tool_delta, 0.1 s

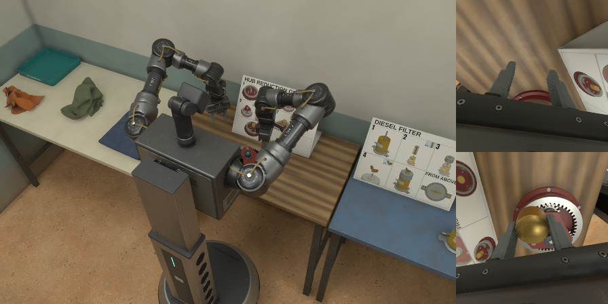R 90 1411 1284, 1 100 0, -29 1 -96, 46. L -129 1434 1484, 0 100 0, 95 0 30, 50. Base. Camera 1565, -5 75 66, 100 6 0

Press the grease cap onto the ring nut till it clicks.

R448517495500500483490 L500499500500500500500 B500500500
